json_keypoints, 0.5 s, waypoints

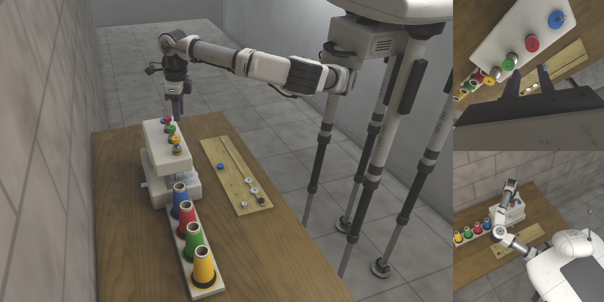R 782 -47 260, 1 0 -100, -43 -90 0, 35. Base. Camera 949 869 775, -27 -77 -58, -94 33 0
{"arm": {"points": [780.1, -46.9, 380.2, 793.6, -22.8, 260.2, 769.9, -72.1, 260.1]}, "base": [0.0, 0.0, 0.000]}

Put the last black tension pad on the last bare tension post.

{"arm": {"points": [669.2, 71.4, 276.5, 694.3, 84.5, 156.7, 646.6, 57.7, 156.3]}, "base": [-0.1, 0.0, 0.000]}
